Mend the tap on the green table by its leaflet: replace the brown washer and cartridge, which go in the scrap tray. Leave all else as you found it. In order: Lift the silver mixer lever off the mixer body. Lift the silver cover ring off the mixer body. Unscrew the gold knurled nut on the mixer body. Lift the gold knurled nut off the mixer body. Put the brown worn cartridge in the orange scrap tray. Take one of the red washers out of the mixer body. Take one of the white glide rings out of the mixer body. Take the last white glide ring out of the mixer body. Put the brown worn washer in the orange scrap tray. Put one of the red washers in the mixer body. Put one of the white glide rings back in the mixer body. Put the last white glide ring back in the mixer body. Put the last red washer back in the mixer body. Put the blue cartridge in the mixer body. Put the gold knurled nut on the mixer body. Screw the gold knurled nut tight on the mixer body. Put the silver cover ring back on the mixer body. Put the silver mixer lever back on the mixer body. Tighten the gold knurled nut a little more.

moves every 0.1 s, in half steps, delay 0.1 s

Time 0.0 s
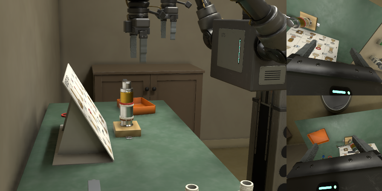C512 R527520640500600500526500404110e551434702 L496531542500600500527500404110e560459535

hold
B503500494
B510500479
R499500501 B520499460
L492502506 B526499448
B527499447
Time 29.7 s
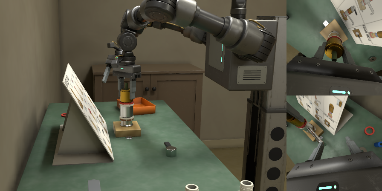C512 R466569640473579444410500544072e504497735 L484575594500600500407500538049e515485544

L500498497500364500500e501494501
L500496497500364500500
L501496499500364500500e503490503
L501494499500362500500e501496501
L501494499500364500500
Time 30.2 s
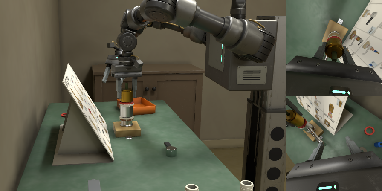C512 R466569640473579444410500544072e504497735 L484575594500600500417500444049e515485544

L501494499500376500500
L501494499500398500500e497510497
L501494499500436500500
hold
hold
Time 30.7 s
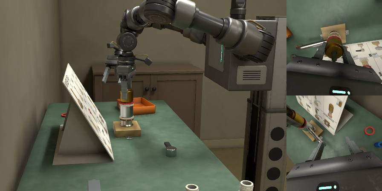C512 R466569639473579444410500544072e504497735 L484575594500600500483500401049e514487543

hold
L501494499500510500511
L501494499500528500500
L501494499500568500500
L501500501500606500500
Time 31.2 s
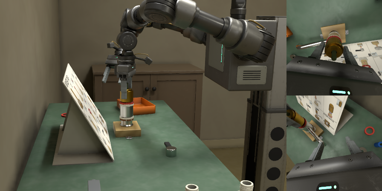C512 R466569639473579444410500544072e504497735 L484574593500600500458500409060e514486543

L501502501500630500500e506478511
L500502500500636500500
L500500500500636500500
L500500500500636500500e508476515
L500500500500636500500
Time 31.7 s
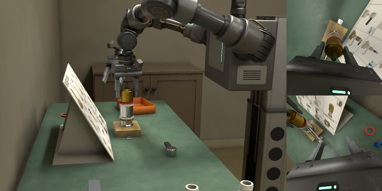C512 R466569639473579444410500544072e504497735 L484574593500600500401500484060e516481545

L500500500500636500500
L500500500500638500500e508476515
L500500500500638500500
L501500499500638500500
L501500501500636500500
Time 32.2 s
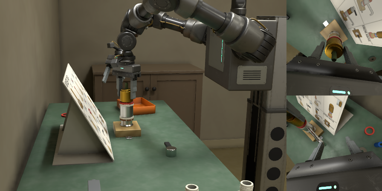C512 R466569639473579444410500544072e504496735 L484575593500600500441500581060e518476549

L500500500500636500500
L500500500500636500500e505490507
L501500499500638500500e500502497
L501500499500638500500
L500502500500636500500e499504499
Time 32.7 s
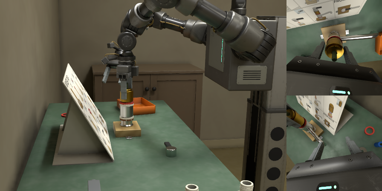C512 R466569639473579444410500544072e504497735 L484575593500600500545500589060e518474550

L500500500500636500500
L501500501500636500500e498506496
L500500500500636500500
L500502500500636500500e499504499
L500500500500636500500e500500500
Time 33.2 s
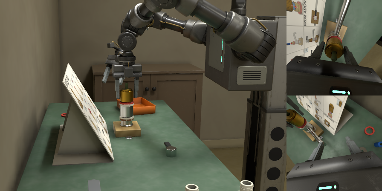C512 R466569639473579444410500544072e504497735 L484575593500600500600500500060e519474550

L500500500500636500500
L500500500500634500500
L500500500500622500500
L501500501499602499500
L500500500499564499500
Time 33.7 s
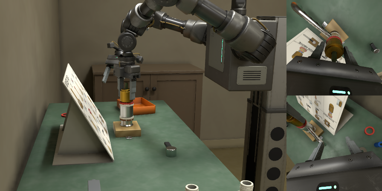C512 R466569639473579444410500544072e504497735 L484575593500600499548500412060e520472552

hold
hold
hold
L501500499500488500479
L501500499500472500500
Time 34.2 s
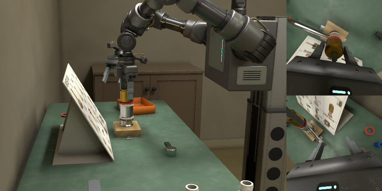C512 R466569639473579444410500544072e504497735 L484575593500600499546499411060e520471553

L501500499501434501500
L500500500501396501500e494514486
L501498499500370500500
L501498499500364500500
L501498499500364500500
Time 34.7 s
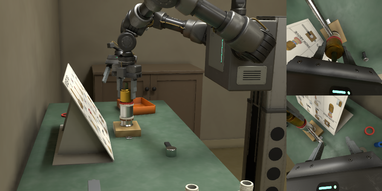C512 R466569640473579444410500544072e504497735 L484575594500600500595499468050e518475550

L501498499500364500500
L501498499500362500500
L501498499500362500500e494520483
L501498499500364500500
L501498499500364500500
